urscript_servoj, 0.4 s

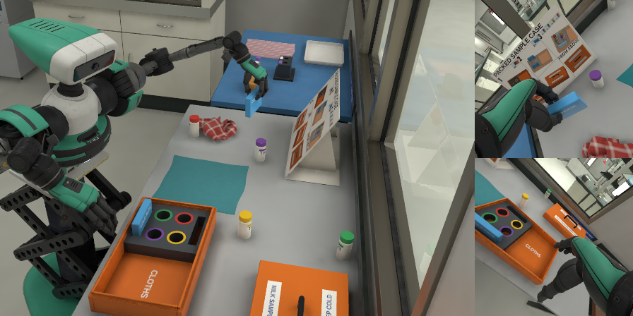R joints 105 95 -63 118 103 -78 2, 438 -352 235, 1 1 -100, 91 41 1, 96, tips 15 -12 123, 21 106 124, 4 106 125, -13 107 122, -28 104 102. L joints 133 103 -95 100 86 -78 3, 446 550 189, 1 0 -100, -99 -10 -1, 16, tips 15 -28 124, 25 -59 125, 7 -59 125, -10 -42 56, -22 -42 51. Torso joints 174. Base. Camera 1121 -993 1014, -36 75 -55, 89 46 4
servoj([1.8265, 1.6513, -1.0976, 2.0524, 1.8052, -1.3665, 0.0313]) # right
rq_move(0) # right
set_thumb([0.015, -0.012, 0.123]) # right
set_index([0.021, 0.106, 0.124]) # right
set_middle([0.004, 0.106, 0.125]) # right
set_ring([-0.013, 0.107, 0.122]) # right
set_little([-0.028, 0.104, 0.102]) # right
servoj([2.3170, 1.7898, -1.6653, 1.7512, 1.4986, -1.3542, 0.0569]) # left
rq_move(212) # left
set_thumb([0.015, -0.028, 0.124]) # left
set_index([0.025, -0.059, 0.125]) # left
set_middle([0.007, -0.059, 0.125]) # left
set_ring([-0.010, -0.042, 0.056]) # left
set_little([-0.022, -0.042, 0.051]) # left
set_torso([0.174])
set_base([0.000, 0.000, 0.0000])

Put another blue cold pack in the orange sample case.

servoj([2.2653, 1.7131, -1.6506, 1.9906, 1.4150, -1.3571, 0.4108]) # left
rq_move(251) # left
set_thumb([0.018, -0.056, 0.114]) # left
set_index([0.022, -0.044, 0.120]) # left
set_middle([0.006, -0.047, 0.119]) # left
set_ring([-0.010, -0.042, 0.057]) # left
set_little([-0.021, -0.042, 0.051]) # left
set_base([0.000, 0.000, -0.0002])
